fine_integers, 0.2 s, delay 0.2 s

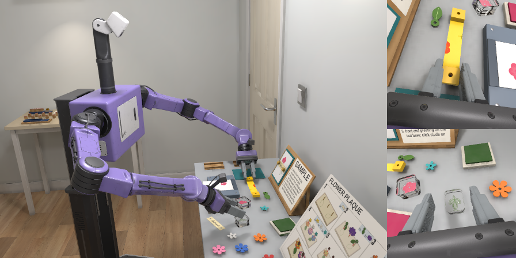R 609 -213 71, 69 44 -58, 53 -85 0, 60. L 628 131 31, 20 -74 -64, -96 -27 0, 29. Base. Camera 736 -1295 750, -23 92 -32, 97 23 -5
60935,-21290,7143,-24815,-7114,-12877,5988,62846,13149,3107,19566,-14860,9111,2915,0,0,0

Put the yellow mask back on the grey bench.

60906,-21265,7170,-24820,-7113,-12858,5988,62859,13192,1905,19606,-14866,9150,1916,6,0,3
